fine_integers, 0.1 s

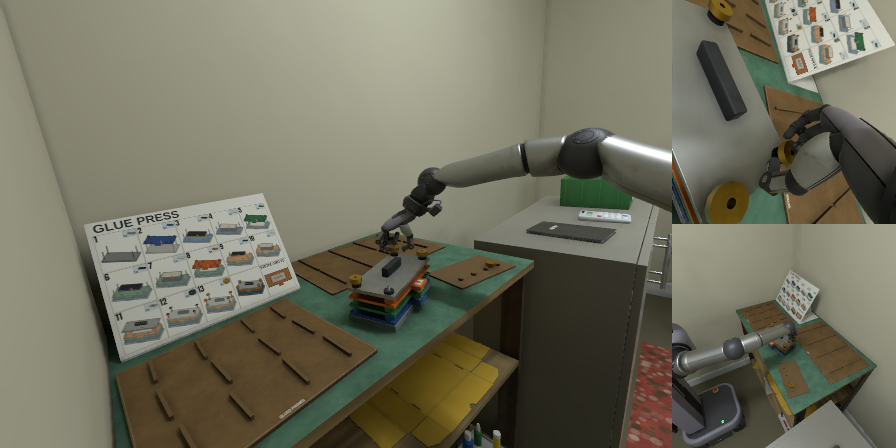R 659 -143 93, 0 0 -100, 76 65 0, 18, tips 14 18 91, 14 61 91, 5 37 62, -8 34 56. Base. Camera 156 427 366, 77 -59 -24, -62 -78 -10
65908,-14282,9322,13219,28462,-25,1794,1402,1807,9094,1402,6053,9139,538,3669,6215,-792,3381,5555,0,0,0

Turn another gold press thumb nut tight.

67844,-16201,9299,13230,28485,-7,1784,1449,1871,9028,1419,6111,9114,540,3669,6157,-790,3381,5565,5,17,8
